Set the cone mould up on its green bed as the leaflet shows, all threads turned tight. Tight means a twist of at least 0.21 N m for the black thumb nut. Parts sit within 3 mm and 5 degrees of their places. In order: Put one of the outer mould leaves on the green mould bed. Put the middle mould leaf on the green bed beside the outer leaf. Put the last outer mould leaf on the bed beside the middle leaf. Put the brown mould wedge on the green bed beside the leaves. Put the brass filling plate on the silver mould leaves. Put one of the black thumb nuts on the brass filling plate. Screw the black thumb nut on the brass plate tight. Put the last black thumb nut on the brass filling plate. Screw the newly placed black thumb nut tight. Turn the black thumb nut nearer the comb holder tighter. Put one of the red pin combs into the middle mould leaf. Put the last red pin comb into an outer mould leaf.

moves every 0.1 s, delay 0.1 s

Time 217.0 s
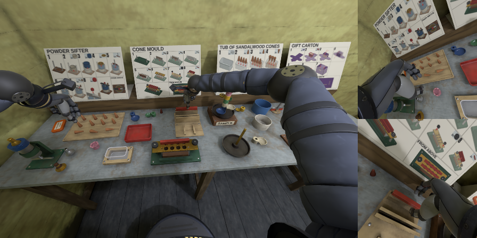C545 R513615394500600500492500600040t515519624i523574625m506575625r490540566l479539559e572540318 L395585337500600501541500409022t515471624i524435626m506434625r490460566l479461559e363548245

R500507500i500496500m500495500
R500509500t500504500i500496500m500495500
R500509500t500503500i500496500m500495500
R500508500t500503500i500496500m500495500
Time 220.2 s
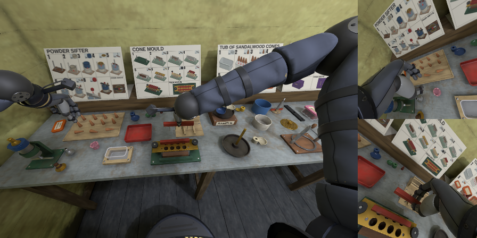C545 R500597338500600509493491599009t515533624i523558625m507557625r490542556l478542551e576516308 L395585337500600500541500409022t515471624i524435626m506434625r490460566l479461559e363548245

R490504459501500500500e477494502
R493516471e477504506
R496521485e483510508
R499520495e489511507
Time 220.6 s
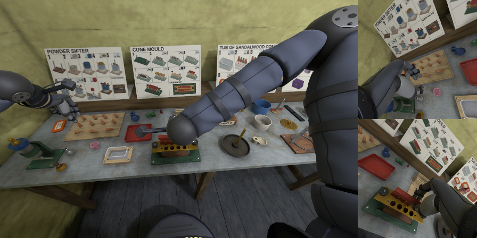C545 R496600323500599511493489599009t515533624i523558625m507557625r490543556l478542551e567514309 L395585337500600501541501409022t515471624i524435626m506434625r490460566l479461559e363548246

R501513499
hold
R500500500
hold
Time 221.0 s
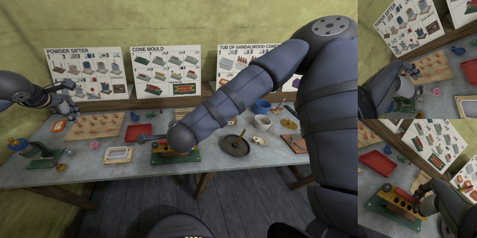C545 R496605322500599510493490599009t515533624i523558625m507557625r490543556l478542551e564517311 L395585337500600501541501409022t515471624i524435626m506434625r490460566l479461559e363548245

hold
hold
R501502500499498500500
R501504500498496500500
R501509500
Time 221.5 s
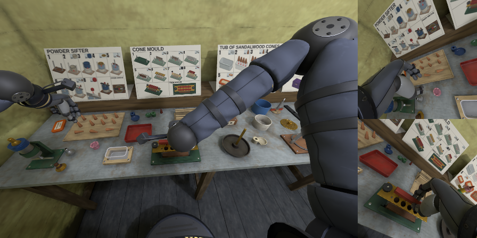C545 R496605322500600509491491599009t515533624i523558625m507557625r490543556l478542551e565518311 L395585337500600501541501409022t515471624i524435626m506434625r490460566l479461559e363548245

R501514500
R500517500
R500516500
R500510500
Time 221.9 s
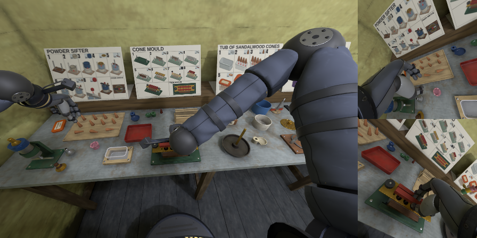C545 R496611322499600508490492599009t515533624i523558625m507557625r490543556l478542551e565522313 L395585337500600501541501409022t515471624i524435626m506434625r490460566l479461559e363548245

hold
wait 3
R500500499
R500501499t501516495i499492497m499489495
R500502499
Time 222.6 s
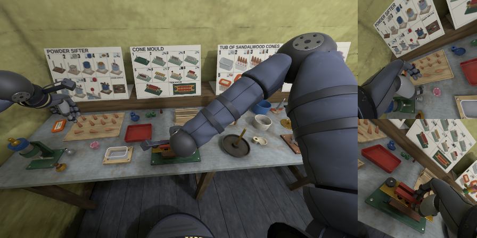C545 R496613322499600508490492599009t515533624i523558625m507557625r490543556l478542551e564524314 L395585337500600501541500409022t515471624i524435626m506434625r490460566l479461559e363548245

R500503500
R500504500
R500503500
R500502500
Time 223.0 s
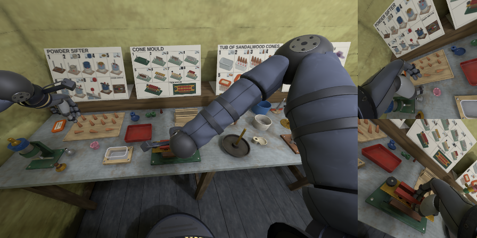C545 R496614322499600508490492599009t515533624i523557625m507557625r490543556l478542551e563525315 L395585337500600501541501409022t515471624i524435626m506434625r490460566l479461559e363548245

hold
hold
hold
Rt500508498i500497499m499495498
Rt501500500i500499500m500499500
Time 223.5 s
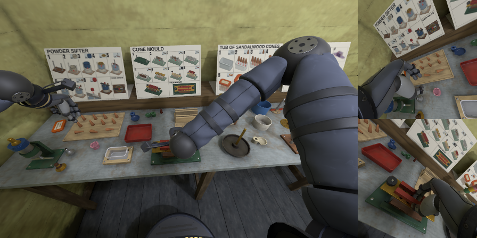C545 R496615322499600508490492599009t515533624i523557625m507557625r490543556l478542551e563525315 L395585337500600501541501409022t515471624i524435626m506434625r490460566l479461559e363548245

Rt500499500i500502500m500502500
Rt500498500i500503500m500503500
R500498500t500497500i500504500m500504500
R500497500i500504500m500504500
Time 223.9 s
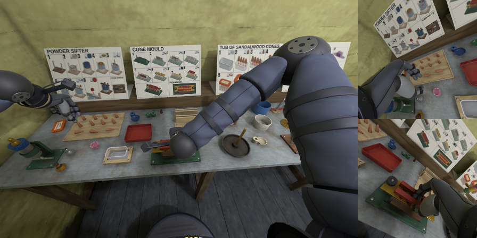C545 R496615322499600508490492599013t516530625i524559625m507558625r490543556l478542551e563525315 L395585337500600501541501409022t515471624i524435626m506434625r490460566l479461559e363548245

R500494500t500499500e500493497
R500490500m500503500r500499501l500500501
R501485500i500501500m500503500r500498504l500499504
R502481500m499502500l500499503
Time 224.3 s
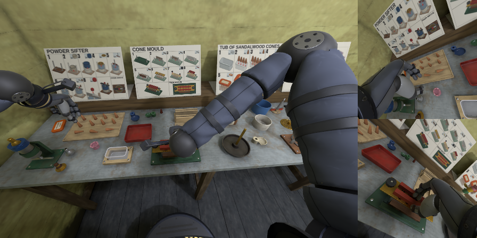C545 R496612322499600508490492599019t516528625i524563625m507562625r490543556l478542551e564522314 L395585337500600501541500409022t515471624i524435626m506434625r490460566l479461559e363548245

R506476502499500500500t499501500i500501500r500499506l501498505
R513472506r500499505l500500503e524481485
R525474511498501500500r500500504l500500503
R535478515498501500500r500500502l500500502
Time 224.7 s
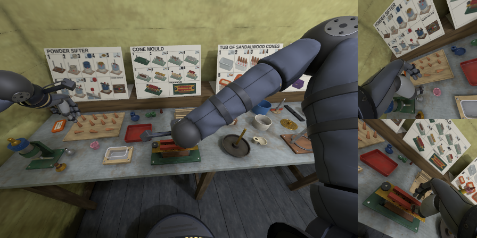C545 R499602323499600508490492599020t515529625i524564625m506564625r490541562l478540556e571516309 L395585337500600501541500409022t515471624i524435626m506434625r490460566l479461559e363548245

R542481519498501500500r500500502
R545484521498501499500e553500474
R545485520498501499500l501500501e550503472
R544485519498501500500r500500501e547506470
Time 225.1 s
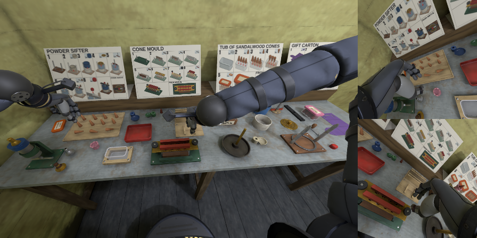C545 R516594330500600505491495600019t515529625i524564625m506564625r490540565l478540558e592514300 L395585337500600501541500409022t515471624i524435626m506434625r490460566l479461559e363548245

R543485519498500500500l500499501e543509470
R541486519l500499501e537517475
R535488516499501499500e531521481
R529491513 L500500500
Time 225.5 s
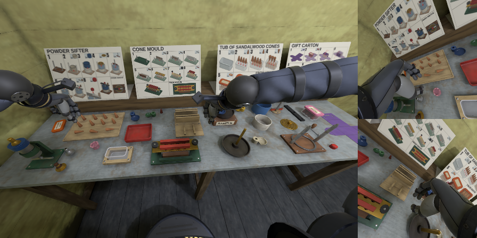C545 R534588338499600502491498600019t515529625i524564625m506564625r490540566l479539560e611519287 L395585337500600501541501409022t515471624i524435626m506434625r490460566l479461559e363548245

R521493510499501500500
R515494507499500500500
R508497504
R503499501
